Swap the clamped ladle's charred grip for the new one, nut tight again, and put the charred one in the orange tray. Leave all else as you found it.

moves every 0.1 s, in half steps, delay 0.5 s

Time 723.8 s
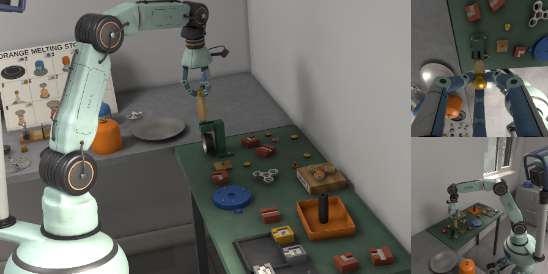C526 R475705754500600500456500410021t500481646i516509646m484509646e414633692

R500494500t500518491i477487485m522485485
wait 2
Rt500509496i488493494m512492494
R500496500500498500500t500500499i500499500m501500500
R499498502500480500500t500498500i502501500m498501500
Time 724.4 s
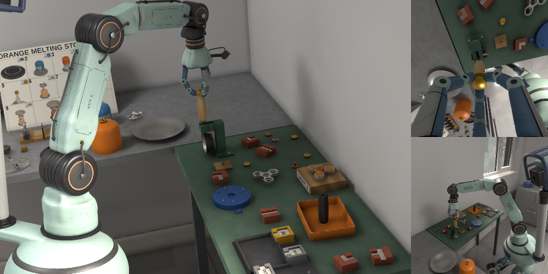C526 R475705754500600500448500415021t500481646i516509646m484509646e414633692

R499498502500456500500t500496500i504502500m497502500
R500498500500426500500t500494500i505502499m495504499
R500500500500400500500i506502500m495504500
R500502500500390500500i504502500m496502500
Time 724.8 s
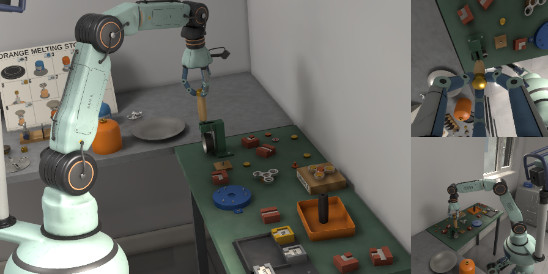C526 R475705754500600500448500415022t500481646i516510646m484509646e414633692

R500502500500390500500
R500500500500390500500m499500500
R501500498500388500500
R501500498500388500500t500499501
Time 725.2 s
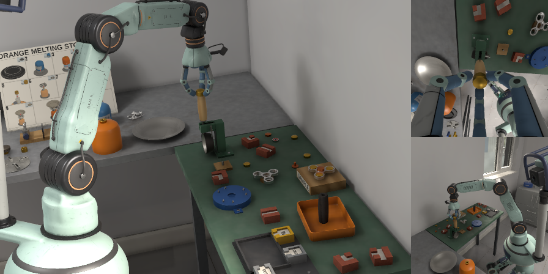C526 R475705754500600500488500401032t500475646i520512646m480512646e414633692

R500500500498388499500
R500500500498392499500
R500500500499390502500
R500500500499390502500
